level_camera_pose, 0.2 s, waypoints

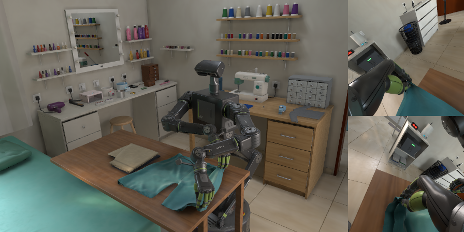R 249 815 1382, 4 100 -7, 51 -8 -86, 0, tips 14 36 125, 23 50 126, 5 52 126, -13 47 122, -27 49 109. L 70 784 1004, -16 97 -19, -34 13 93, 0, tips 13 -40 124, 23 -50 126, 4 -50 127, -12 -47 122, -28 -49 110. Base. Camera 1644, -2 34 94, 100 5 0
R562704596504600493551492414000t500500500i500500500m500500500r500500500l500500500 L518696501484597481466513593000t500500500i500500500m500500500r500500500l500500500 B500500500

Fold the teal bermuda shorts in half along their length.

R560702597503600493551493414000t504531486i496483492m500490495r500499500l500501500 L514693504482597482465511593000t506471487i496518492m501510494
